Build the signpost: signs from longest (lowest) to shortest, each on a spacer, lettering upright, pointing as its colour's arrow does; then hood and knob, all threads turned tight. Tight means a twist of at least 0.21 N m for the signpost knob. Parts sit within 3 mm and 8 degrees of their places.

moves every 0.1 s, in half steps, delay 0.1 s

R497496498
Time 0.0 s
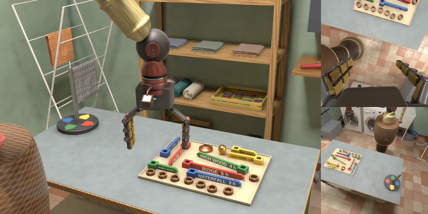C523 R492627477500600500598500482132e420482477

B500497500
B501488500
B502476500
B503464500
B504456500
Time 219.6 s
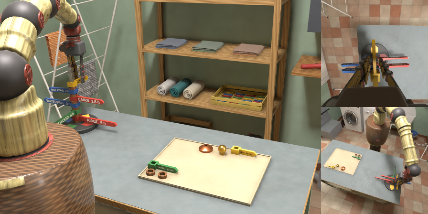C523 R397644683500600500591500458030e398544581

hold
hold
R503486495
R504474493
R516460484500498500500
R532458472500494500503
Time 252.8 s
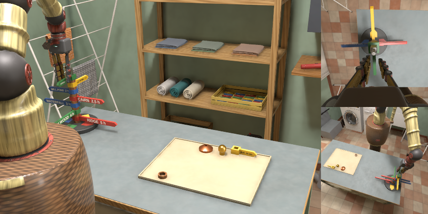C523 R387636660500600500591500458030e393517566

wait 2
R502484497
R504472493
R514460483
R530458469502498501503
R552466447
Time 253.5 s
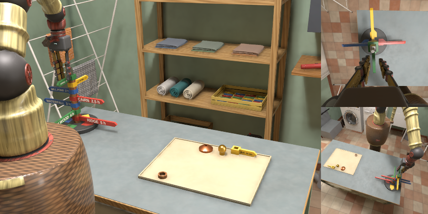C523 R387632659500600500591500458030e393514564

R572480428
R586500411
R595514405498498499500
R597522401
R596524403498498499504
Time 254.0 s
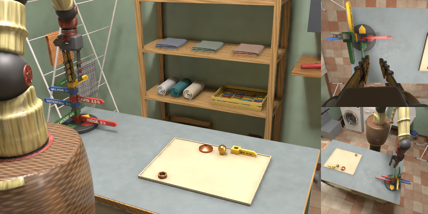C523 R405629640500600501591501459033e402501552

R595524400
R595526400498498499500
R594528402
R594534402498498499503
R593538404498498499500
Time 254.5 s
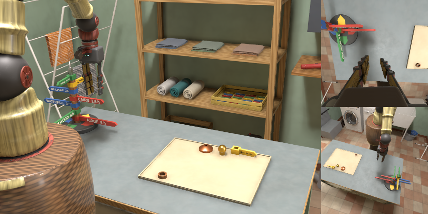C523 R429637616500600500592501461037e414495541

R592542405
R591546407498498499500
R590550409501498498503
R587556409501498498500
R586558411499498497500
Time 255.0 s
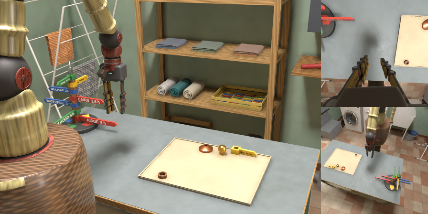C523 R453648592499600500593501462043e427495534

R584562410498498499500
R583564412498498499503
R580564414
R577562420499498497500
R571558426
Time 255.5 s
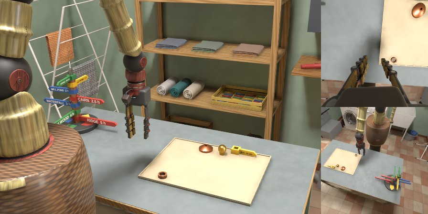C523 R475665570499600500593501464046e444504530

R565552431
R556544443
R545536450
R533524466
R519514479
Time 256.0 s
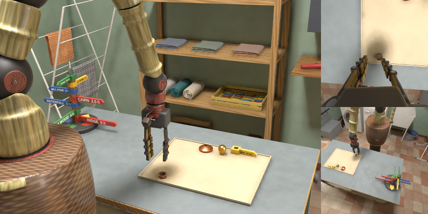C523 R491678553499600500593501465046e459513525

R508506491
hold
hold
hold
hold
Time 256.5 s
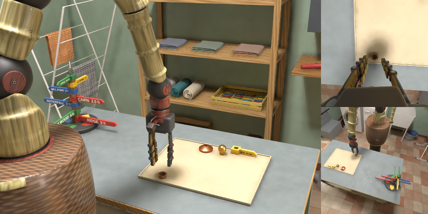C523 R493681550500600500594500465046e462515524

hold
R496496500
hold
R496496500
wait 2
R498504499
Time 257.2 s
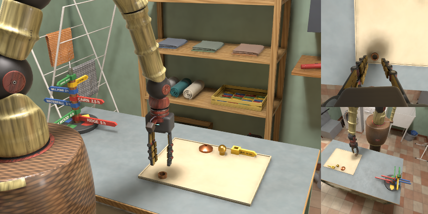C523 R493680551500600500593500464046e461515525

R500514500
R500530500
R500540500
R497546498
R497540498
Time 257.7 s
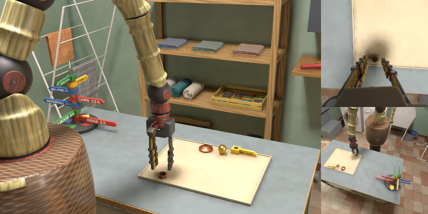C523 R494686551500600500593500464046e464520527

R497526498
R498512499
R498502499
hold
hold
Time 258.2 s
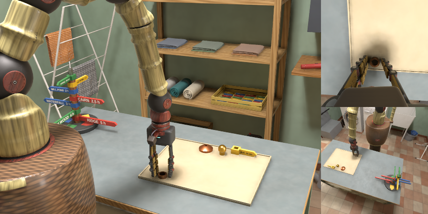C523 R494693551500600500593500464046e466526528

R498496499500500500484
hold
hold
hold
hold
hold
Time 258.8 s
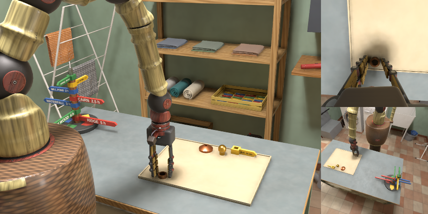C523 R493693551500600500593500464044e466526529

hold
hold
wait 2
R498486499
R498474499
R495452501501498498500
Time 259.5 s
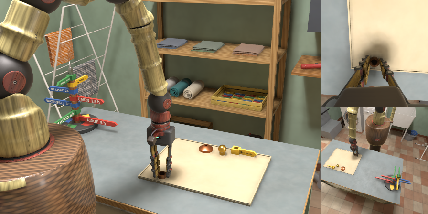C523 R493693551500600500593500464032e466525528

R488434505500496500500
R474418517500492500500
R459412532500486500500
R434416550500478500500
R418422561499472502500
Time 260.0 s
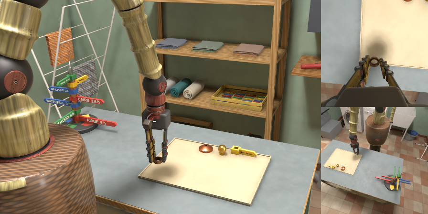C523 R489676555500600500595500470032e457512526

R407428569499468502500
R405430572499466502500
R403432576502466501500
R403432576501466503500
R403432576501466503500
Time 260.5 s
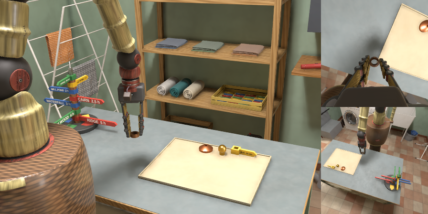C523 R467658572501600500600499497032e437498529

R405432577501464503500
R407430580501464503500
R411430582501466503500
R415430587501466503500
R417430591501466503500
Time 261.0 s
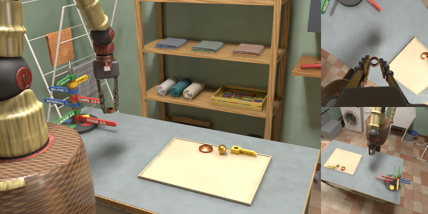C523 R443641592501600500596500527032e420490531

R424432595502464501500
R429432598502464501500
R435432601499466502500
R439432606499466502500
R442436608502466501500
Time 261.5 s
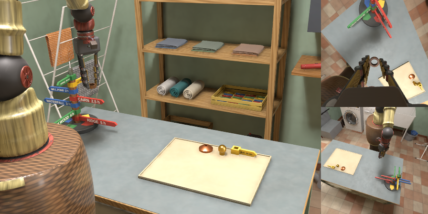C523 R424624617501600500584500555032e410489536

R444438609502466501500
R442444608502466501500
R440450608502466501500
R432464606502466501500
R426478603501466503500
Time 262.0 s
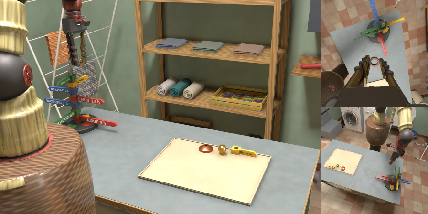C523 R408610645501600499563500577032e403496550

R427492594502470501500
R433500584503476502500
R445502563503484502500
R461504544
R476502525502498501500
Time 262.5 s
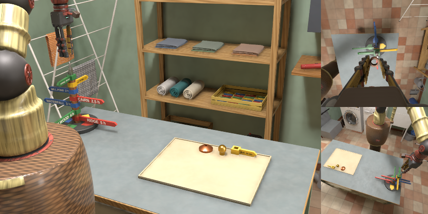C523 R390608669500600499543501590032e395513566

R489500512
R498498503
R501496498
R502496497502500501500
hold
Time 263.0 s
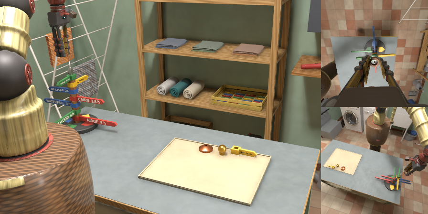C523 R386608673500600499542501591032e393518570

hold
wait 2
R505496496
R506496494
hold
hold
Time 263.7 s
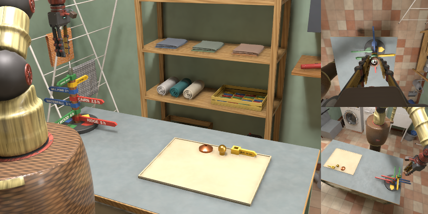C523 R387608673500600500542500591032e393517569

hold
hold
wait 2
R511502493
R519512488
R525524485
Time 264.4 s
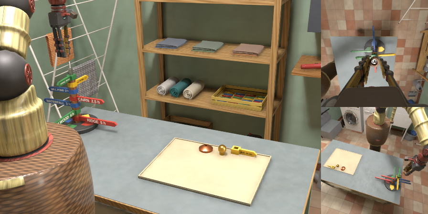C523 R388609673500600500542500591032e394517569

R524532486
R515536490
R506534494
R500524496
R500514496
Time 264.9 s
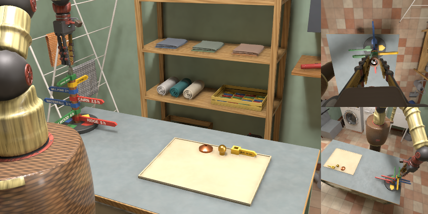C523 R391618671500600500542500591032e396518569

R502504497
hold
hold
hold
hold
R502500497
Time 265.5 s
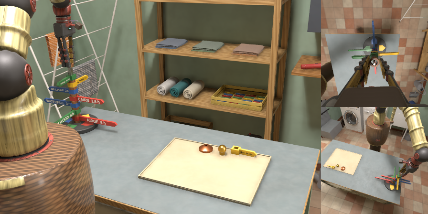C523 R391620671500600500542500591032e396519570

R502504497
R503508495
R503508495
R502508497
R502506497
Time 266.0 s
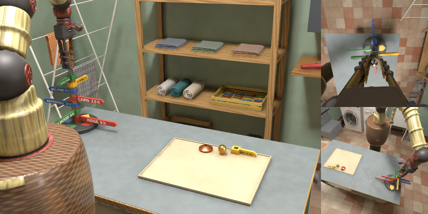C523 R391622671500600500542500591032e396520570

hold
hold
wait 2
R502500497
R502506497
R502516497
